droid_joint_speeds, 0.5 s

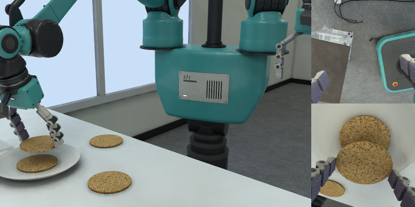R joints 6 72 127 -2 111 -7, 635 -252 61, -36 0 -93, 0 -100 0, 92. L joints 23 15 147 0 90 -23, 373 324 200, 0 0 -100, 0 -100 0, 116. Torso joints 97. Camera 1246 304 363, -89 -37 -27, -39 92 0

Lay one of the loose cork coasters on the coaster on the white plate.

[-0.01, 0.13, -0.05, 0.00, 0.00, 0.01, 0.30, 0.00, 0.00, 0.00, 0.00, 0.00, 0.00, 0.00, 0.000]
